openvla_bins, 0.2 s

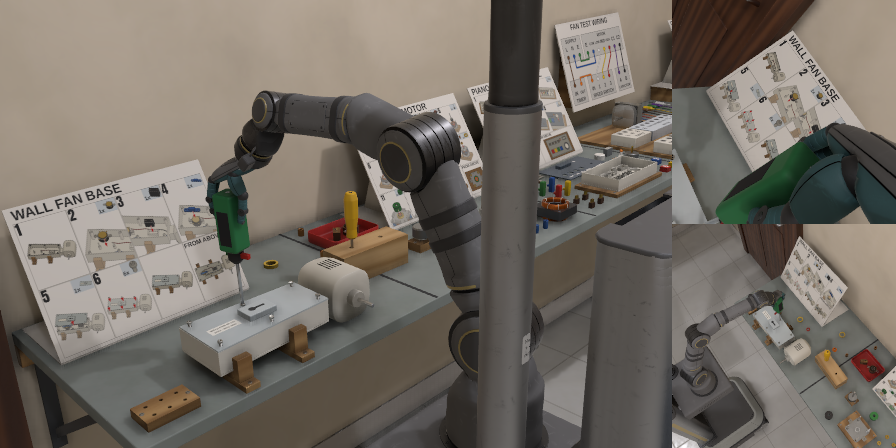R -186 -16 1299, 4 93 36, -86 -15 49, 37, tips 15 14 105, 17 63 105, 2 63 105. Base. Camera 703, -5 -93 -36

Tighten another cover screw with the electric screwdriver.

128 125 127 127 125 127 69 128 127 128 128 128 128 128 129 128 128 128 128
